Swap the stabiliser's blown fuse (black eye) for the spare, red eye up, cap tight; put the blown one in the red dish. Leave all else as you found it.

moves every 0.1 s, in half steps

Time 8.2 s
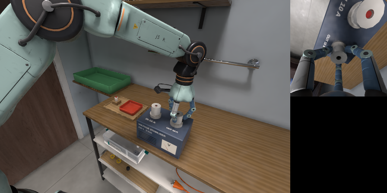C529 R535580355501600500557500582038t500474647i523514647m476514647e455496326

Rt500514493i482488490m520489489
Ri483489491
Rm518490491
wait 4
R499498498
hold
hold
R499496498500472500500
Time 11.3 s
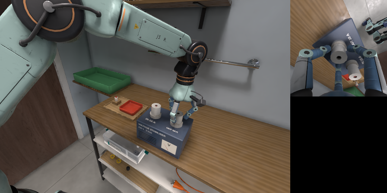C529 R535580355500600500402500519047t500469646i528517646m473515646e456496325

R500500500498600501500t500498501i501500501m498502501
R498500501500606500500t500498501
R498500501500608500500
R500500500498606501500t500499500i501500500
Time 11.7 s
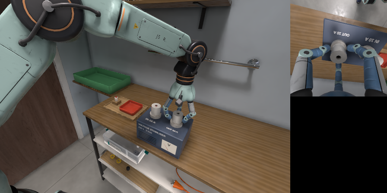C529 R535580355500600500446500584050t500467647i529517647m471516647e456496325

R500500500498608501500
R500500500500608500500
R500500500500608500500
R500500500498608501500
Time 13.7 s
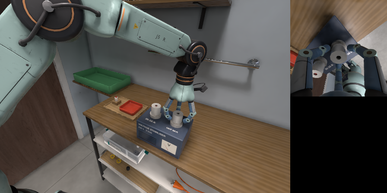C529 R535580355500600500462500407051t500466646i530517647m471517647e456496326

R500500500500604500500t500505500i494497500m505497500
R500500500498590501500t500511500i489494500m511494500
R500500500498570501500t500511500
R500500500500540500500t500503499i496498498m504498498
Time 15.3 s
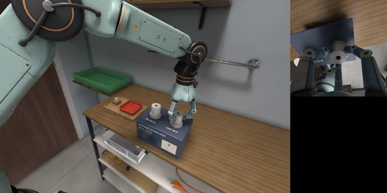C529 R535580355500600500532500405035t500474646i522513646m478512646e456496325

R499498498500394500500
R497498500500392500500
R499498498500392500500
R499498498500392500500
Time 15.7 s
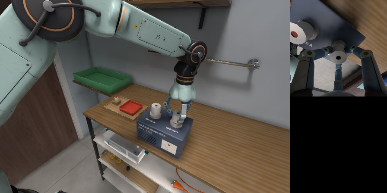C529 R535580355500600500591500459035t500474646i522513646m478512646e456496325

R499498498500394500500
R499498498501392502500
R499498498501390502500
R500498497500392500500
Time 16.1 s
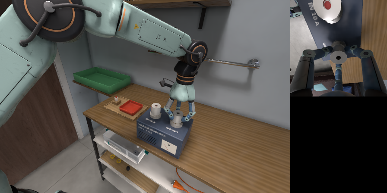C529 R535580355500600500592500538035t500474646i522513646m478512646e456496325

R500498497502392499500
R500498497502390499500
R500498497500392500500
R500498497500392500500
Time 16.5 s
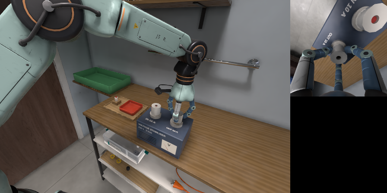C529 R535580355500600500534500594035t500474646i522513646m478513646e456496325

R500498497500392500500
R502498499500392500500
R502498499500392500500t500514494i482488490
R502498499500394500500
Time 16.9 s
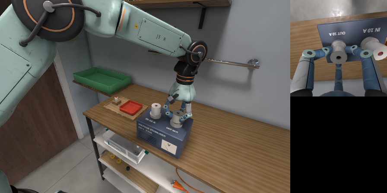C529 R535579355500600500454500589035t500475646i522513646m478513646e456496325

R502498499502392499500
R500498500502394499500
R500498500500394500500
R500498500500396500500
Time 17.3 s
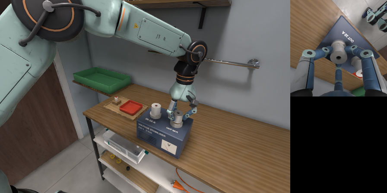C529 R535579355500600500404500529035t500474646i522513646m478513646e456496325

R500498500500408500500
R500498500500430500500t500511496i486491494m515492494
R500498500500462500500t500504499i495497498m505497498
R500498500500486500500t500499500i501501500m499500500
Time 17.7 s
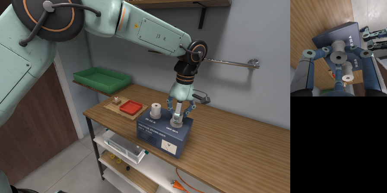C529 R535579355500600500401500486037t500474646i523513646m477513646e456496325

Rt500497500i503501500m498501500
R500500500500508500500t500495500i504502500m496502500
R500500500500534500500t500493500i506503500m494504500
R500500500500562500500t500495500m495503500
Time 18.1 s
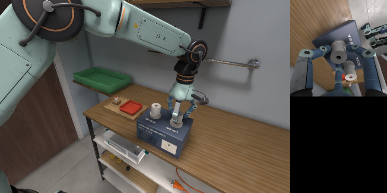C529 R535579355500600500400500503049t500467646i528516646m472516647e456496325

R500500500500586500500t500498500
R500500500500602500500m499501500
R500500500498606501500
R500500500498608501500
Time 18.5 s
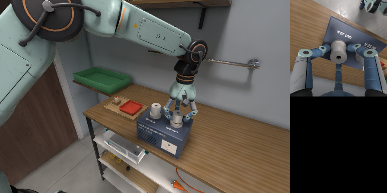C529 R535579355500600500429500571052t500466646i530517646m470517647e456496325

R500500500500608500500
R500500500500610500500
R500500500498608501500
R500500500498606501500
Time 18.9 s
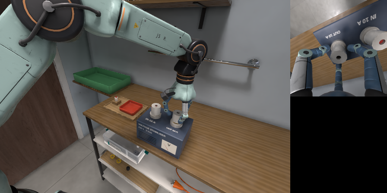C529 R535579355500600500504500600052t500466646i530517646m470517647e456496325

R500500500500608500500
R500500500500606500500
R500500500500608500500
R500500500500606500500
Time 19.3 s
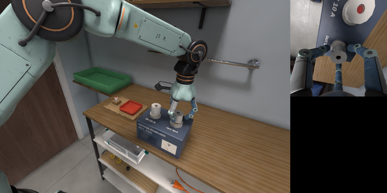C529 R535579355500600500576499565052t500466646i530517646m470517647e456496325

R500500500498608501500
R500500500498606501500
R500500500500608500500
R500500500500606500500
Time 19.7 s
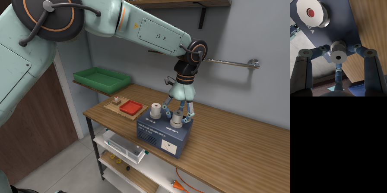C529 R535579355500600500599500489052t500466646i530517646m470517647e456496325

R500500500500608500500
R500500500500606500500
R500500500500606500500
R500500500498606501500
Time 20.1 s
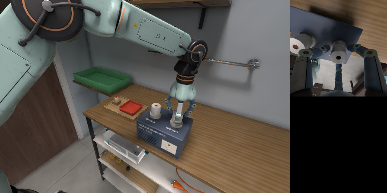C529 R535579355500600500560500420052t500466646i530517646m470517647e456496325

R500500500498606501500
R500500500499606498500
R500500500499608498500
R500500500500606500500
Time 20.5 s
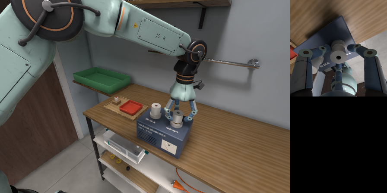C529 R535579355501600500482500402052t500466646i530517646m470517647e455496325

R500500500500608500500
R500500500498604501500t500505500i495497500m505497500
R500500500498588501500t500511500i490494500m510494500
R500500500500568500500t500511500i490494500m510494500
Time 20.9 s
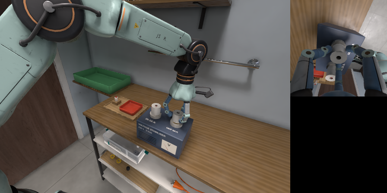C529 R535579355500600500422500438039t500473647i524514647m476514647e456496325

R500500500500538500500t500502500i497498499m504498499
Rt500506497i492495496m509494496
Rt500512494i484491491m516490491
Rt500516493i480490490m519488490
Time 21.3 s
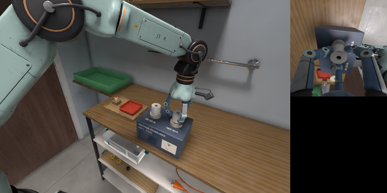C529 R535579355500600500415500447035t500474646i523512646m478513646e456496325

R500498500500494500500t500515494i481490491
R500498500500468500500t500514494
R500498500502438499500i482490491
R500498500502414499500
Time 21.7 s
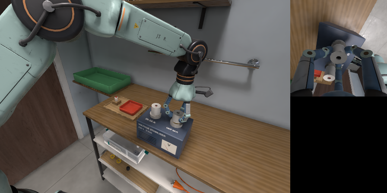C529 R535579355500600500437501422035t500475646i522513646m477512646e456496325

R500498500500398500500
R500498500500394500500
R500498500502392499500
R500498500502392499500
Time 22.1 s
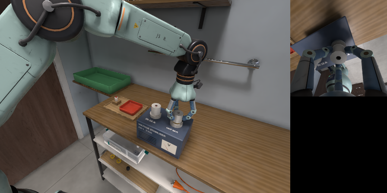C529 R535579355500600500512500401035t500475646i522513646m477512646e456496325

R500498500500392500500
R500498500500392500500i484489491m519490490
R500498500500392500500
R500498500500394500500
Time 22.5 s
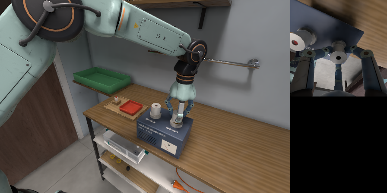C529 R535579355500600500581499442035t500474646i522513646m478512646e456496326

R500498500503394500500
R500498500503392500500
R500498500500392500500
R500498500500392500500
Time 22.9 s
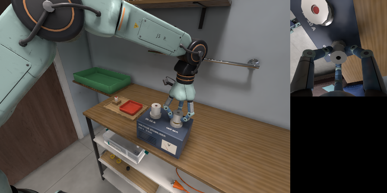C529 R535579355500600500598500520035t500474646i522512645m478512646e456496325

R500498500500392500500
R500498500502394499500
R500498500502390499500
R500498500500390500500
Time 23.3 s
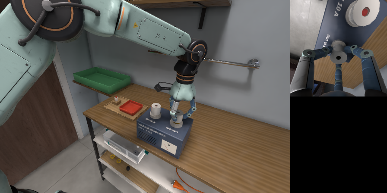C529 R535579355501600500552500585035t500474646i522512646m478512646e455496325

R500498500500392500500
R500498500500392500500
R500498500500394500500
R500498500500392500500
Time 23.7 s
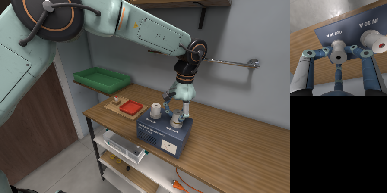C529 R535579355500600500473500596035t500474646i522512646m478513646e456496326

R500498500501392502500
R500498500503394500500
R500498500502394499500
R500498500500392500500
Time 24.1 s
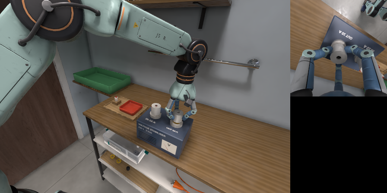C529 R535579355500600500411500546035t500474646i522512646m478513646e455496325

R500498500500394500500
R500498500502412499500
R500498500502430499500t500511496i487492494m513492494
R500498500500460500500t500504499i495497499m505497499
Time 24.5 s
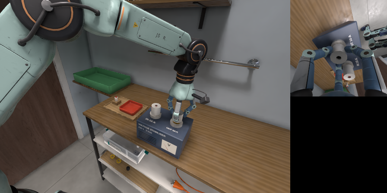C529 R535579355500600500401501488035t500474646i523513646m478513646e455496325

Rt500499500i501500500m499500500
Rt500497500i503501500m498501500
R500500500500508500500t500495500i504502500m496502500
R500500500500534500500t500494500i505503500m494503500
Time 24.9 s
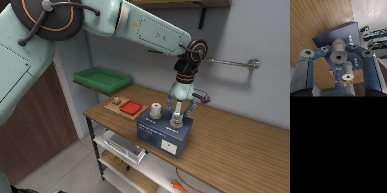C529 R535578355500600500400500491043t500470646i526514646m474515646e455496325

R500500500500562500500m495503500
R500500500500584500500m497502500
R500500500498600501500
R500500500498606501500
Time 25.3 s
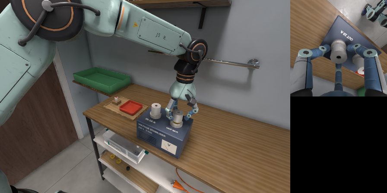C529 R535578355500600500416500555051t500466646i529517646m471517646e455496325

R500500500500608500500
R500500500500608500500
R500500500498608501500
R500500500498606501500
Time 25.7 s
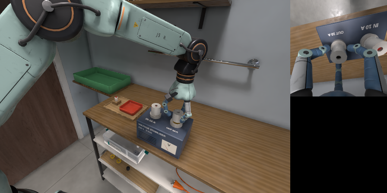C529 R535578355500600500483500599051t500466646i529517646m471517646e456496325

R500500500500608500500
R500500500500608500500
R500500500500606500500
R500500500500606500500
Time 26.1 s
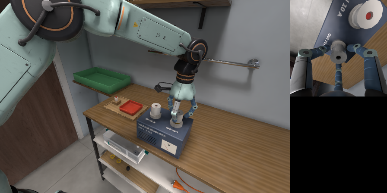C529 R535578355500600500561500580051t500466646i529517646m471517646e455496325

R500500500500606500500
R500500500498608501500
R500500500498606501500
R500500500500608500500
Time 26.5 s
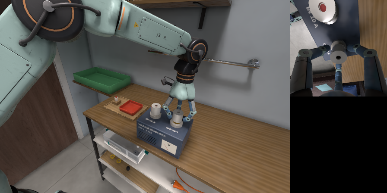C529 R535578355500600500599500510051t500466646i529517646m471517646e456496325

R500500500500610500500
R500500500500608500500
R500500500500606500500
R500500500500606500500
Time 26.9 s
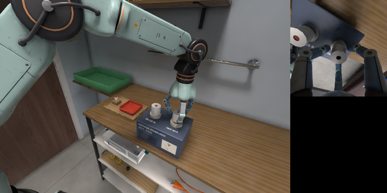C529 R535578355500600500575500434051t500466646i529517646m471517646e455496325

R500500500498608501500
R500500500498606501500
R500500500499608498500
R500500500499608498500
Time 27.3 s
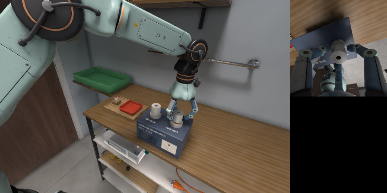C529 R535578355500600500503500400051t500466646i529517646m471517646e455496325

R500500500500606500500
R500500500500606500500
R500500500498606501500t500505500i495498500m505497500
R500500500498590501500t500511500i490495500m510494500
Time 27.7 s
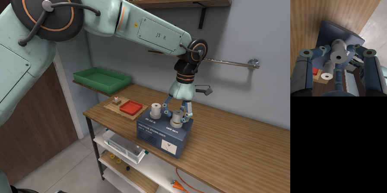C529 R535578355500600500431500428046t500469646i527516646m473516647e456496325

R500500500500568500500t500511500i490495500m510494500
R500500500500538500500t500502500i497498499m503498499
R500500500500512500500t500506497i491495495m509494495
Rt500513494i483491491m517490491
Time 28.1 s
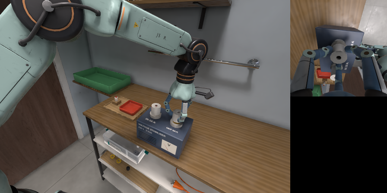C529 R535578355500600500415500447036t500474646i523513646m478513646e456496325

Rt500515493i481489490m519489490
R500498500500494500500i481490491
R500498500500468500500
R500498500500438500500
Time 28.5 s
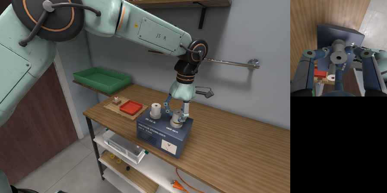C529 R535579355500600500426500433035t500475646i522514645m478512646e456496325

R500498500500414500500i482489491
R500498500502400499500
R500498500502394499500
R500498500500392500500
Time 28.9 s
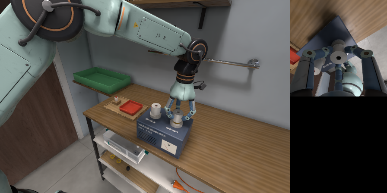C529 R535578355500600500493500400035t500475646i522513645m478512646e456496325

R500498500500394500500
R500498500502394499500
R500498500502392499500
R500498500500390500500
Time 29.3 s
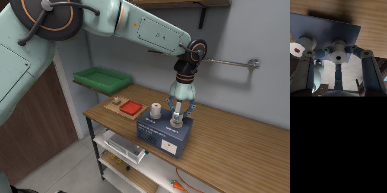C529 R535578355501600500568499426035t500475646i522513645m477512646e455496325

R500498500501392502500i483489492
R500498500501394502500
R500498500502392499500
R500498500502392499500
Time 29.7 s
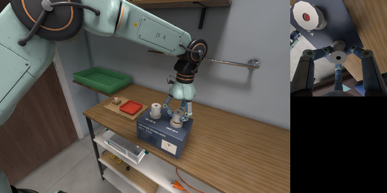C529 R535578355501600500600499498035t500475646i522513646m477512646e455496325

R500498500500392500500
R500498500500392500500
R500498500500392500500
R500498500500392500500
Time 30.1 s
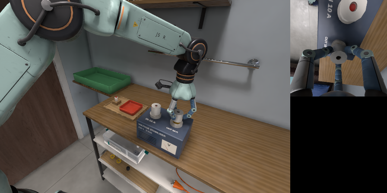C529 R535578355501600500569500572035t500475646i522513646m478512646e455496325

R500498500500392500500
R500498500501394502500
R500498500501394502500
R500498500500392500500
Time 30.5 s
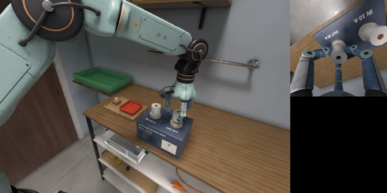C529 R535578355500600500495500600035t500475646i522513646m478512646e456496325

R500498500502394499500i483488491m519491491
R500498500502392499500
R500498500500392500500
R500498500500394500500
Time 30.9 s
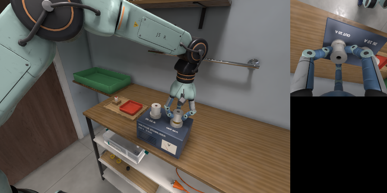C529 R535578355500600500424500565035t500475646i522513646m478513646e456496325

R500498500500392500500
R500498500502394499500
R500498500502412499500
R500498500500430500500
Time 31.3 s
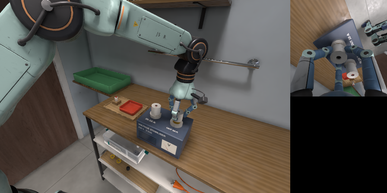C529 R535578355500600500400500498035t500475646i523512646m478513646e455496325

R500492500500462500500
R500488500500488500500i482489491m517490491
hold
hold
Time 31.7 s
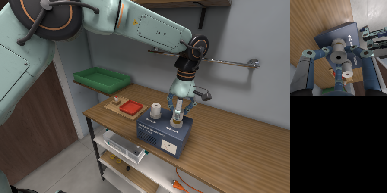C529 R535576355500600500401500487035t500475646i523512646m478513645e455496325

hold
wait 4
R500476500
R505454496
R528452483500508497500
